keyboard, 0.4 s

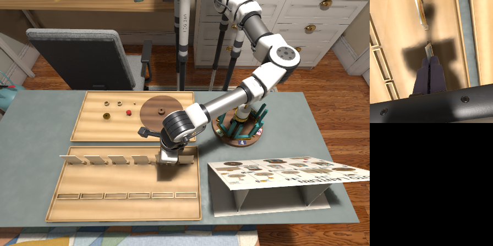R -60 620 231, -24 97 1, -1 -1 100, 1. Base. Camera 1509, 2 86 51, 100 -2 0

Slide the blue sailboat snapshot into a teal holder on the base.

> d5 r50 w20 x1
